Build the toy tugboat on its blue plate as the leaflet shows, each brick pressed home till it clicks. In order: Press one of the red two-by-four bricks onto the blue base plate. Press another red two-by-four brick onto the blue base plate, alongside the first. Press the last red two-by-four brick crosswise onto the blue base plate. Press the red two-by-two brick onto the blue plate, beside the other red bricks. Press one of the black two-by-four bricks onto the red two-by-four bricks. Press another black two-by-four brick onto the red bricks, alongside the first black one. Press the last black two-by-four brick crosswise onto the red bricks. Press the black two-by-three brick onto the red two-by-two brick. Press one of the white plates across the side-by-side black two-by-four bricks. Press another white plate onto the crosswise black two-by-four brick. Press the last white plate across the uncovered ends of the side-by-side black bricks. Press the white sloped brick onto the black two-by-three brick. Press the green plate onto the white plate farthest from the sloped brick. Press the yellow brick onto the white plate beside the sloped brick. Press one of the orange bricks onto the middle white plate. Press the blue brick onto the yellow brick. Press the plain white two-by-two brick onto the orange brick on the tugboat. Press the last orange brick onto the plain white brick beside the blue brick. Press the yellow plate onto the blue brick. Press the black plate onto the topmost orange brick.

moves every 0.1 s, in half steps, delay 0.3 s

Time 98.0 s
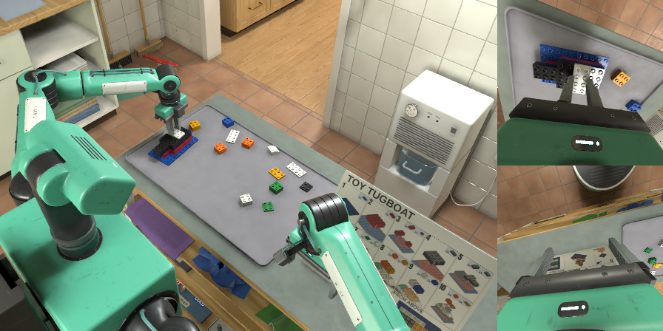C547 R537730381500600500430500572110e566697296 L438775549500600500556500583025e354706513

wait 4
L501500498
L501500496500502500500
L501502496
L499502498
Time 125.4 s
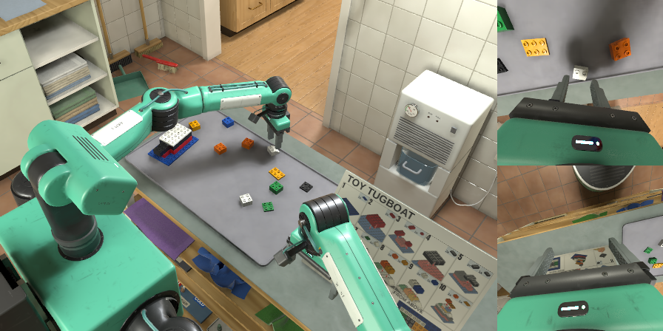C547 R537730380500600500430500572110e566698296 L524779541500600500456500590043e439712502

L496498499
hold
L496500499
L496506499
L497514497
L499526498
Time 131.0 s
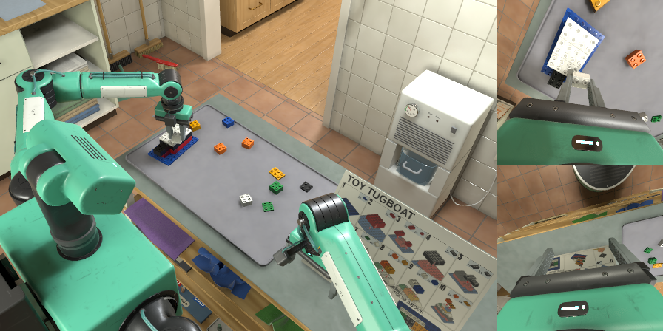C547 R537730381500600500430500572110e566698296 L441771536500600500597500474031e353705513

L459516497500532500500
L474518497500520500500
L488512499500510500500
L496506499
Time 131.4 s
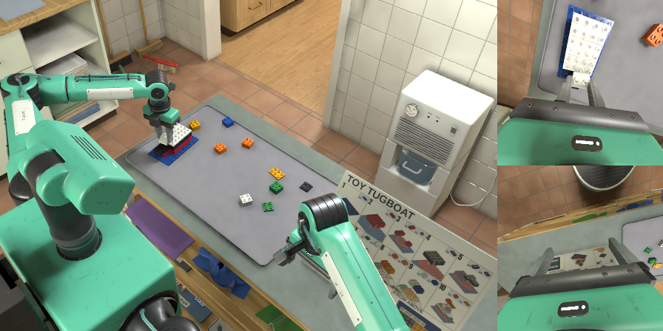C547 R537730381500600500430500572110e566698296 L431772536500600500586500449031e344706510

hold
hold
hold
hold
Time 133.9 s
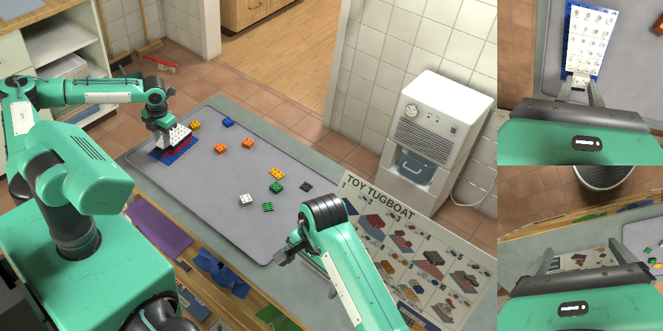C547 R536730381500600500430500572110e566698296 L430776536500600500582500443031e342707509

hold
L501510498
L501504498
L501500498
L501498498499500498510
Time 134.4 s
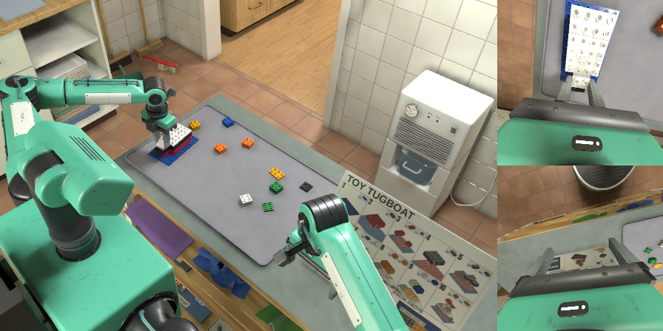C547 R537730380500600500430500572110e566698297 L430777536500600501582501443031e342707509

L501496498
L499496498500500500500
hold
hold
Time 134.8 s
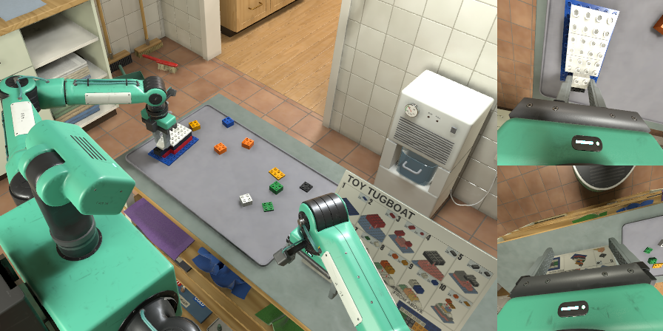C547 R537730381500600500430500572110e566698296 L430777536500600500582500443040e342708509

hold
L498490499
L501478498e501490502
L509468492500498500500e507488504
L519466485500496500496e515490506
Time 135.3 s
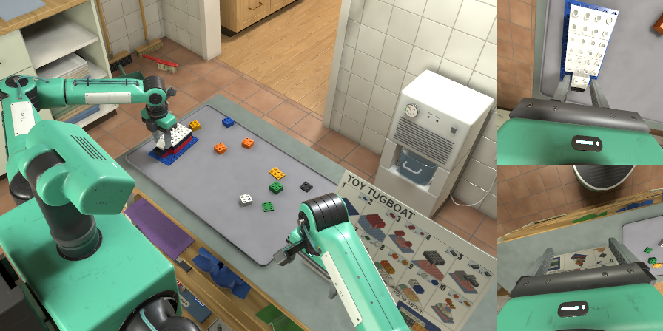C547 R537730381500600500430500572110e566698296 L430776535500600500582500443041e342707509

L539474474500490500500e530494513
L557486462500484500500e545496519
L572496450500480500500e562498524
L585498443500478500500e576498526
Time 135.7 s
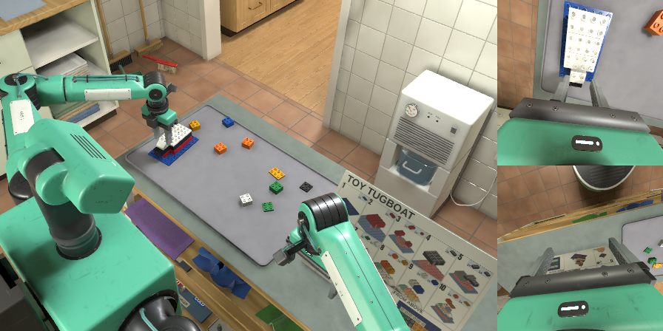C547 R537730381500600500430500572110e566697296 L432771534500600500583500444037e343706509

L590498438500476500500e589494525
L590498438500476500500
L588498438500476500500
L588502438500476500500
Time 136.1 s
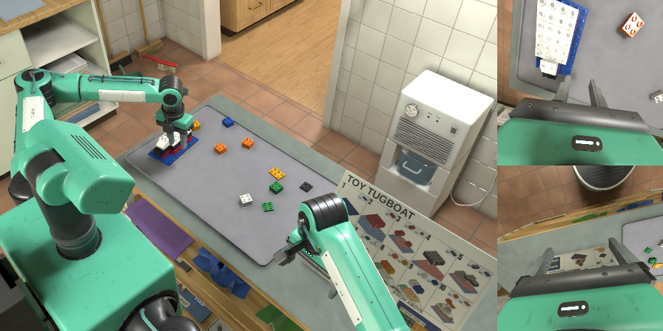C547 R537730381500600500430500572110e566698296 L447770525500600500590500457037e355705514

L590506438500476500500
L590508440500476500500e601500504
L590512440501476498500e602502498
L590514440501476498500e604510492
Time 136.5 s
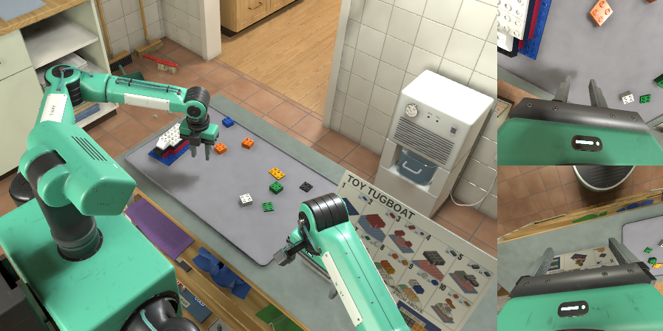C547 R537730381500600500430500572110e566698296 L467770512500600500596500474037e375704518

L588520438500476500500e603516488
L588520440500476500500e601514481
L590520440501476498500e601516475
L587518442501476498500e598514470
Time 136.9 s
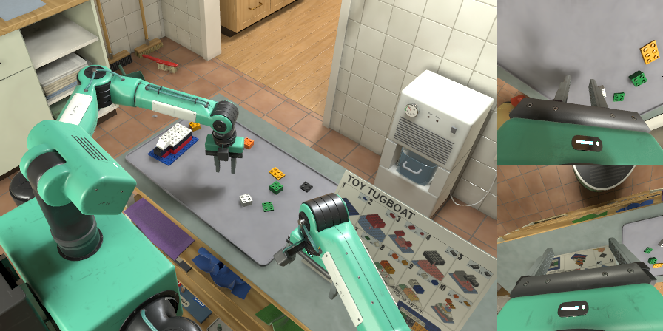C547 R537730381500600500430500572110e566698296 L487773499500600500600500492037e397705518

L577514447501478498500e586514468
L563510455501482498500e571514470
L544506469500488500500e553508475
L524506482500494500500e529506485
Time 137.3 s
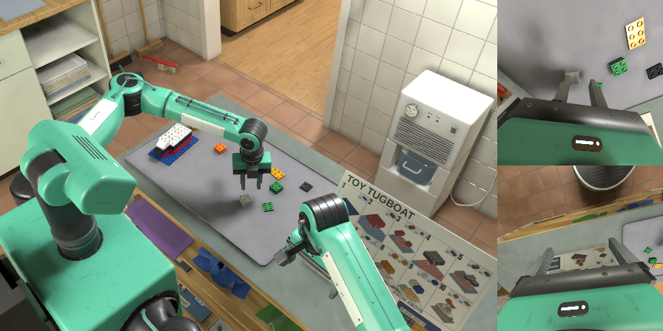C547 R537730381500600500430500572110e566698296 L506777486500600500600500510037e419708512

L509500492e512504493
L501498498e505504497
Le502502499
hold
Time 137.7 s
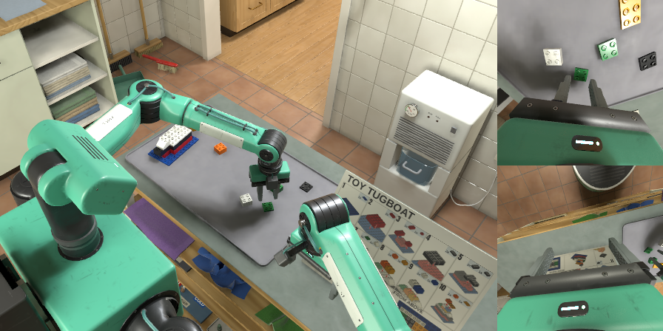C547 R537730380500600500430500572110e566698296 L517779479499600500598501519037e430710507

hold
hold
hold
hold
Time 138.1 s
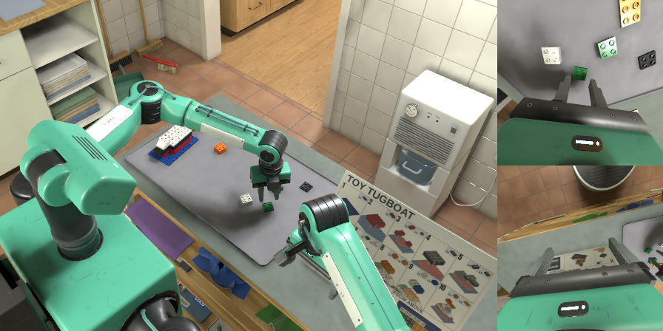C547 R537730380500600500430500572110e566698296 L518779479500600500598500520037e430710507

L496500501
L495500503
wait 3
L498506499
L496514499
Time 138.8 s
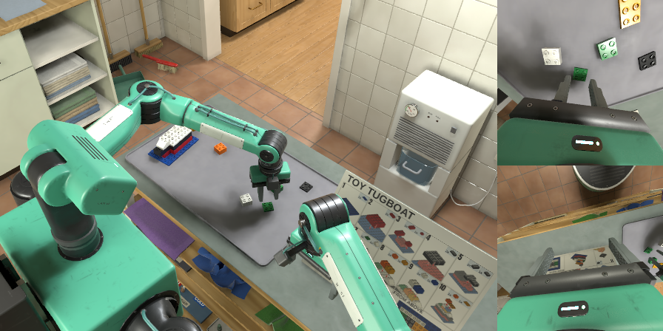C547 R537730380500600500430500572110e566698296 L517780479500600500598500519037e430710507

L496526499
L498534499
L498530499
L498520499
L498508501
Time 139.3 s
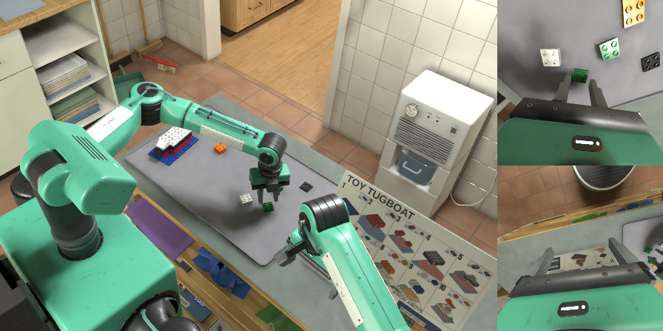C547 R537730380500600500430500572110e566698296 L517783479500600500598500519037e430712507

hold
hold
L496498499500498500489
hold
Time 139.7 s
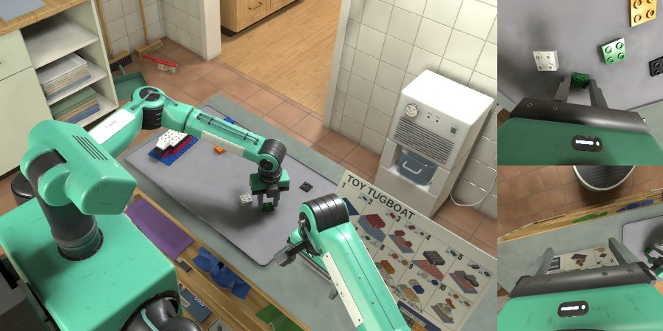C547 R537730381500600500430500572110e566698296 L517788479500600500598500519037e431715507

L498498499
hold
hold
L498500499
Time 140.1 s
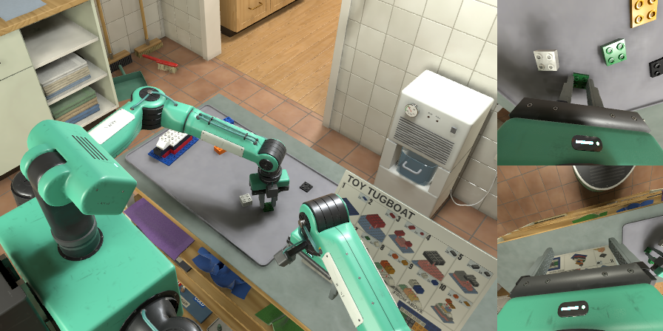C547 R537730380500600500430500572110e566698296 L517788479500600500598500520026e430715507

L498502499501500498486
hold
L496500501
hold
hold
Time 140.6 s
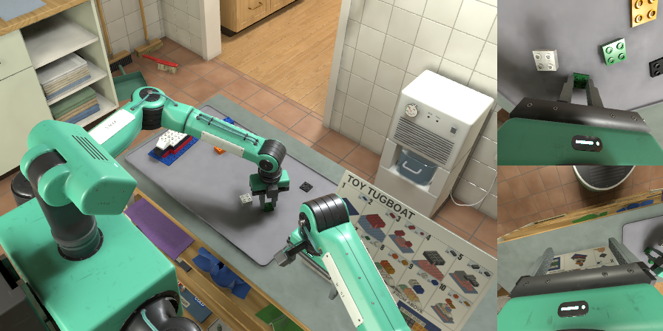C547 R537730380500600500430500572110e566698296 L517788479500600500598500520025e430715507

hold
L496492501
L493482504e499486502
L483464516500496500500
L471448527498492499500
L456440544498488499500
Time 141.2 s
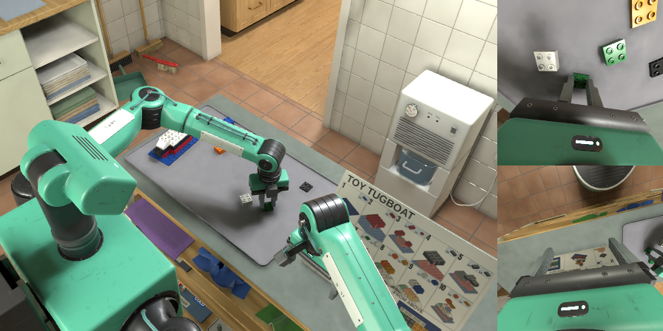C547 R537730381500600500430500572110e566698296 L517787479500600500598500520025e430715507

L442442558500484500500
L433454568499480502500e428476527
L428470571499480502500e427482523
L427486573500480500500e424492520
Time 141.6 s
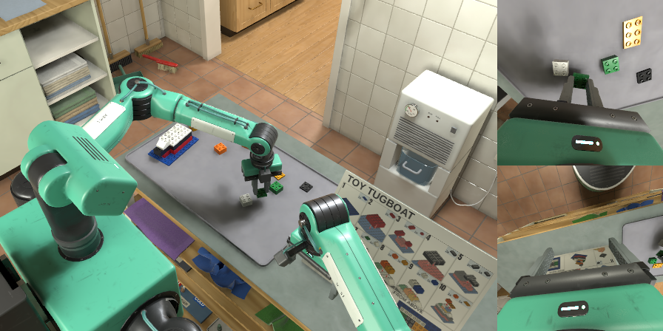C547 R537730380500600500430500572110e566698296 L510777487501600500596499527025e423709511

L427496573500478500500e425496516
L427498573500478500500
L427498573500478500500
L427498573500480500500
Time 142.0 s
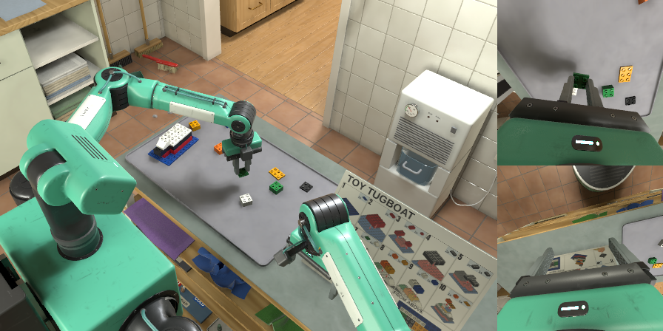C547 R537730380500600500430500572110e566697296 L495772502500600500591500541025e406705516

L427498573500480500500
L429498573502478501500e435498500
L429498573502478501500e440496498
L429498573500480500500e443500496
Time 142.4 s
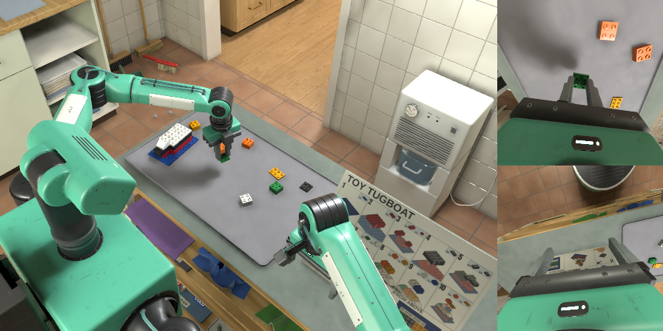C547 R537730381500600500430500572110e566698296 L479771518501600500583500555025e389706518

L427500573499480502500e445504495
L427498573499480502500e452502493
L430498572500478500500e457496492
L433498566502480501500
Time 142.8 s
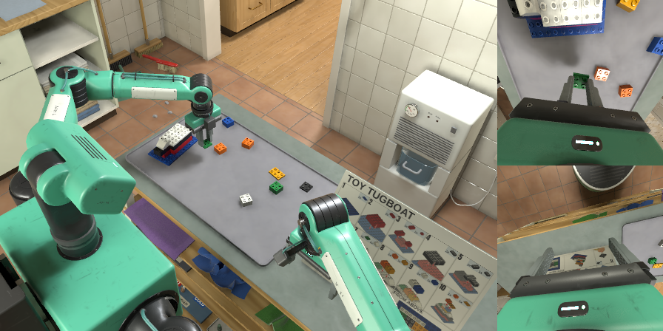C547 R537730381500600500430500572110e566698296 L464771534501600500574500568025e375706518

L439498560502482501500
L451502547500486500500
L465504534500490500500
L480506519
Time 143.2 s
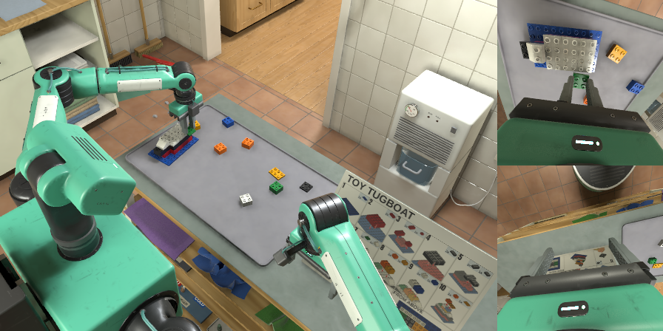C547 R537730381500600500430500572110e566698296 L449771549500600500562500578025e364705516

L492506506502498501500
L500504500
L501500498
hold
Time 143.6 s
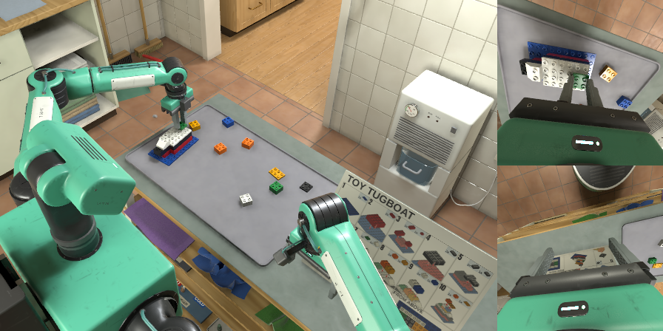C547 R537730381500600500430500572110e566698296 L443773556500600500557500582025e360706515

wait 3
L501496496
hold
hold
L501498498
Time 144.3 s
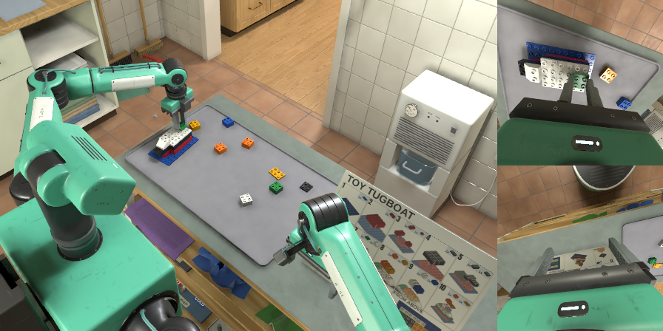C547 R537730381500600500430500572110e566698296 L443774556500600500557500582025e360707515

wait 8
L499500498
L497504497500498500500
hold
L499502498
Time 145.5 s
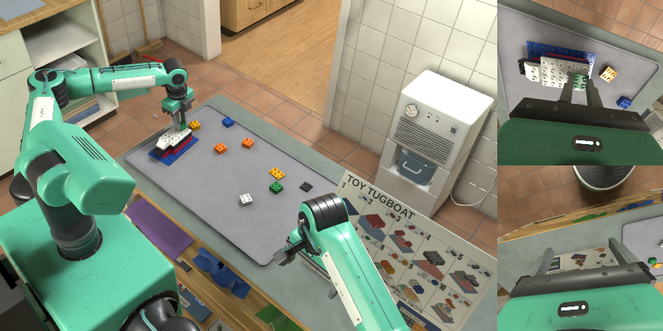C547 R537730381500600500430500572110e566698296 L443773556500600500557500582025e360707515

L501502498
L499504498
L499508498
L499516498
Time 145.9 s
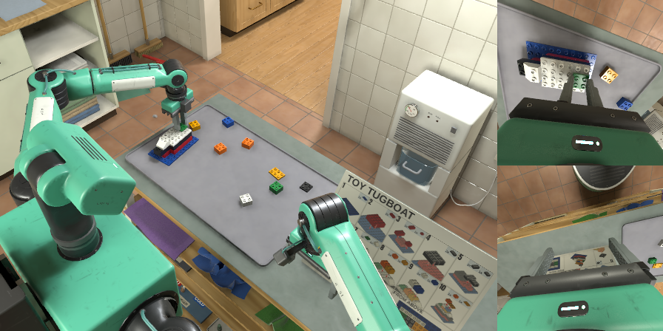C547 R537730381500600500430500572110e566698296 L443775555500600500556500583025e360707515

L499520498
L499520498
hold
hold
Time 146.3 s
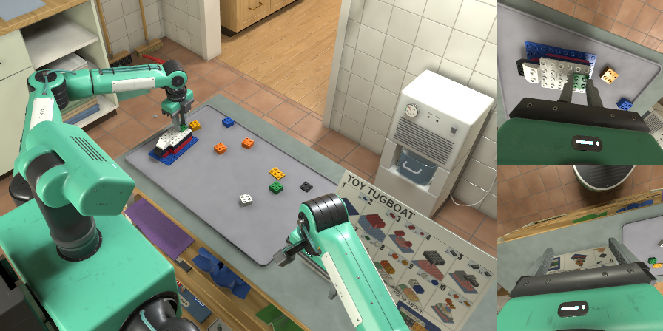C547 R537730380500600500430500572110e566698296 L443775555500600501556499583025e360707515

L499510498
L499504498
L499500498
L499496498498500499510
L499496498500500500509
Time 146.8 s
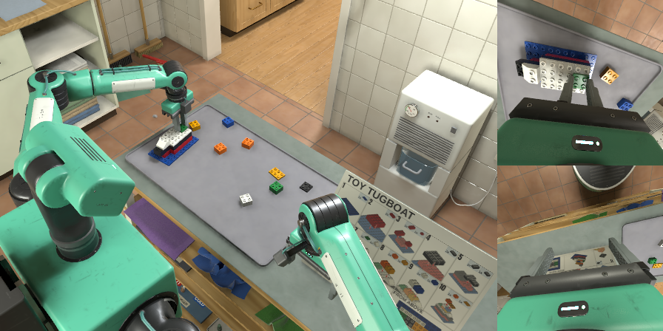C547 R537730380500600500430500572110e566698297 L443776555500600501556500583025e360707515

hold
L499496498
hold
hold
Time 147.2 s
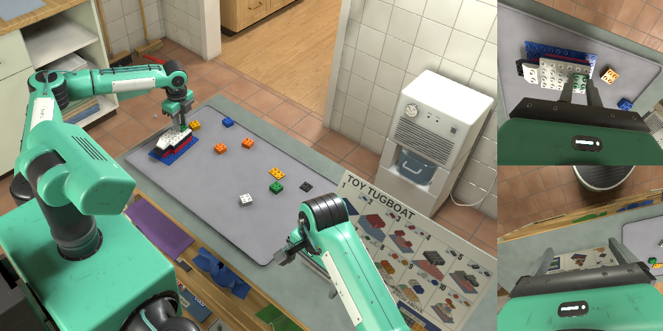C547 R537730381500600500430500572110e566698296 L443775555500600500556500583025e360707515

hold
hold
L500494500
L500488500500496500500
L503482505500484500500
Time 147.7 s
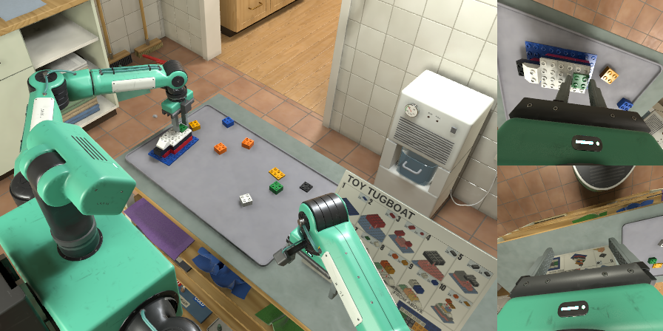C547 R537730381500600500430500572110e566698296 L443775555500600500556500583034e360707515

L507480510500474500500e515492504
L508484515500468500500e518490501
L508490515500464500509
L510494515500464500500
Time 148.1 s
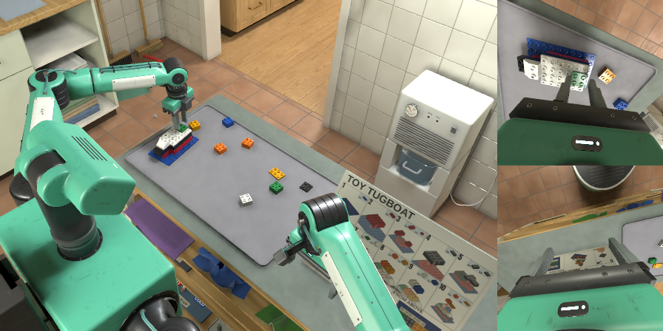C547 R537730381500600500430500572110e566698296 L444773556500600500550500587034e361707515

L512496516500464500500
L510498515500464500500
L508498515500464500500
L508498515500464500500
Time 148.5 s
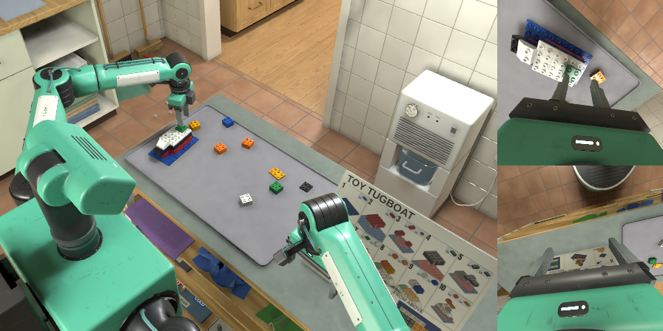C547 R537730381500600500430500572110e566698296 L446771560500600500526500597043e364706516

L510498515500464500500
L510498515501464498500e524498505
L510502515502462499500e524498505
L508510515502462501500e526504505
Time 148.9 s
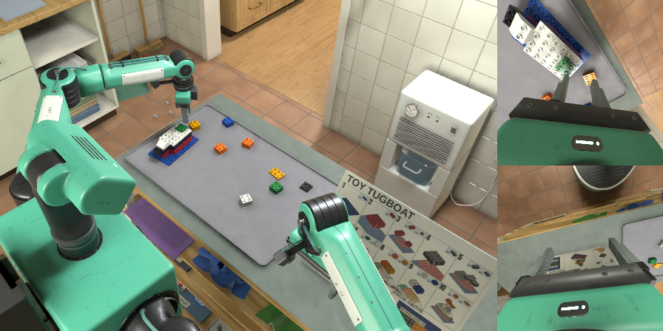C547 R537730381500600500430500572110e566698296 L448771564500600499499501600043e368706517

L508520515500464500500e526510503
L510526517500464500500e532512505
L510530515500466500500e530512502
L507524510500472500500
